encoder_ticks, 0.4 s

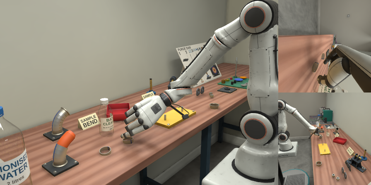R joints 2 0 139 -75 -62 -1, 534 177 50, 75 26 -60, -32 95 1, 34, tips 21 28 177, 21 105 178, 9 62 105, -14 57 94, -30 56 84. Torso joints 506. Base. Camera -172 864 525, 65 -70 -29, -74 -67 -4
2074,2048,3634,1195,1347,2035,34,21,28,177,21,105,178,9,62,105,-14,57,94,-30,56,84,506,0,0,2048

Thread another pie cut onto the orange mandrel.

2073,2054,3634,1195,1350,2030,34,21,27,177,21,105,178,9,62,105,-14,57,94,-30,56,84,506,0,0,2048
